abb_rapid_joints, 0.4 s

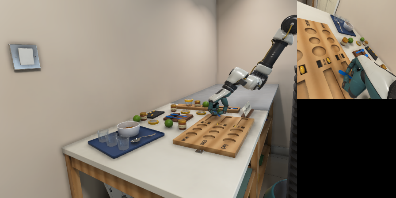R joints 2 28 99 -3 -78 63, 433 -461 34, 6 2 -100, 55 -84 2, 0, tips 17 36 106, 19 56 107, 7 44 69, -9 41 61, -21 40 56. Torso joints 392. Base. Camera 1351 -178 316, -78 -60 -18, -60 80 -7
MoveAbsJ [1.9,28.3,99.1,-3.3,-77.9,63.0], vmax, fine, tool0;
g_MoveTo 0.0;
Set_thumb [17.3,35.8,106.2];
Set_index [18.7,55.6,107.3];
Set_middle [6.7,44.2,68.6];
Set_ring [-9.5,40.9,61.0];
Set_little [-21.3,39.6,55.7];
Set_torso [392.2];
Set_base [0.0,0.0,0.0];

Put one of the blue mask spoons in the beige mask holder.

MoveAbsJ [9.2,12.2,95.7,-23.0,-89.5,73.3], vmax, fine, tool0;
Set_thumb [17.9,36.9,105.5];
Set_index [18.5,54.6,107.0];
Set_ring [-9.5,41.1,60.8];
Set_little [-21.5,39.5,56.4];
Set_base [0.1,-0.1,0.0];
